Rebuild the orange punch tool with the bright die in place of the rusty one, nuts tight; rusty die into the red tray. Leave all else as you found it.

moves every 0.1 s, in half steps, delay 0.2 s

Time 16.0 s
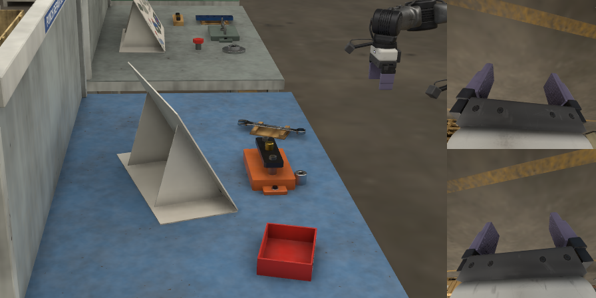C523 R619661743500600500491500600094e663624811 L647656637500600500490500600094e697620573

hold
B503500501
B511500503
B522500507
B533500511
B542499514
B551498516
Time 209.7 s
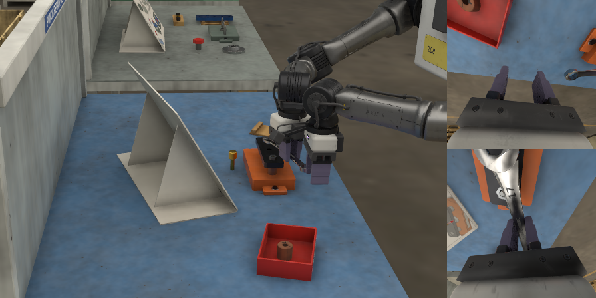C523 R544678647499600499591501542017e561642726 L554669594500600500493500600047e629623561

R499502615502474499500e487508614
R499502615502474499500
R497502616502474499500
R499502615502472499500
R499500615500472500500
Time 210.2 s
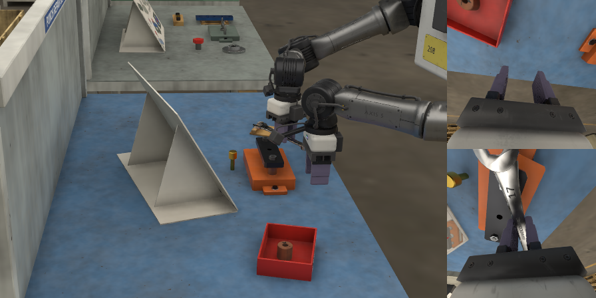C523 R543678677500600499578501563017e559645756 L554669594500600500492500600047e629623561

R497502616500474500500
R497502616502474499500e521478610
R497500613502474499500e525472606
R499500612502474499500e533472603
R497500613500474500500e541470603
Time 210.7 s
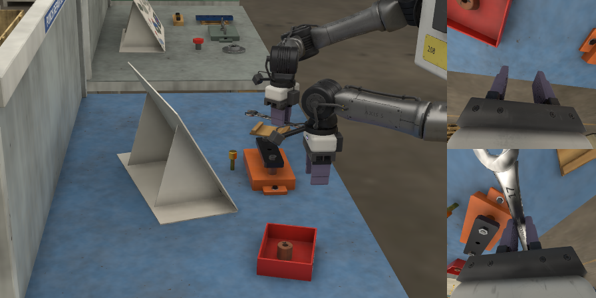C523 R543679707500600499560501580017e564641786 L554669594500600500492500600047e629623561

R497502613500474500500
R498506611501476502500
R498534589503480500500
R499564565502484499500
R500580534
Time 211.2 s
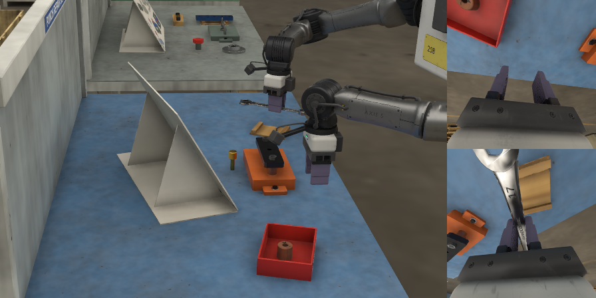C523 R542680734499600500542501591017e574634807 L554669594500600500492500600047e629623561

R500574513
R500554500
R499532498
R500512500
R500502500
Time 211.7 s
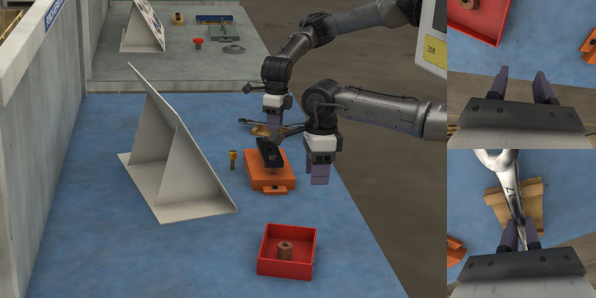C523 R542698740500600500538500593017e580639811 L554669594500600500492500600047e629623561

R500500500
hold
R500500500500500500523
hold
hold
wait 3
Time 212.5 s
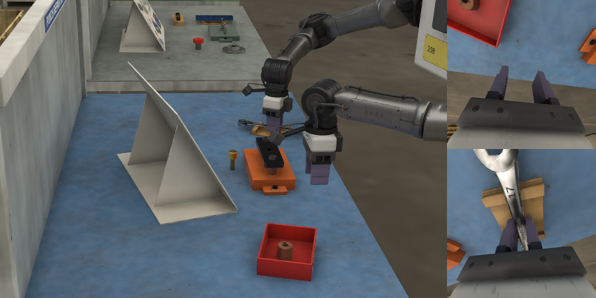C523 R542699740500600500538500593028e580639811 L554669594500600500492500600047e629623561

hold
hold
R500496500
R500478500
R500452500
R498424501
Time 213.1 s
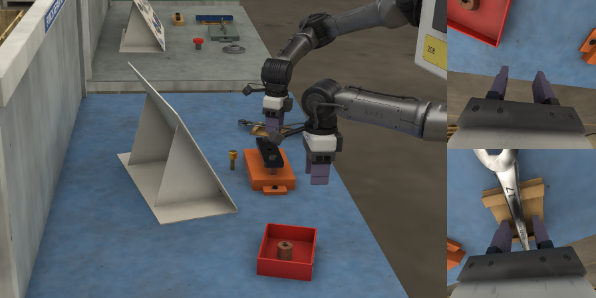C523 R543698740500600500538500593040e580638811 L554669594500600500492500600047e629623561

R497410497500498500500e487462506
R486410473500492500500e472470484
R474428446500486500506e456486456
R462458420500480500500
R454484403500474500500
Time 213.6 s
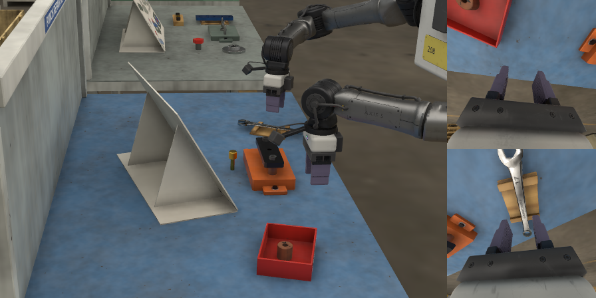C523 R541679738500600500536500593040e577632812 L554669594500600500492500600047e629623561

R452496397500472500500
R451498396500472500500
R451498396500472500500
R452498397500472500500
R452500397500472500500
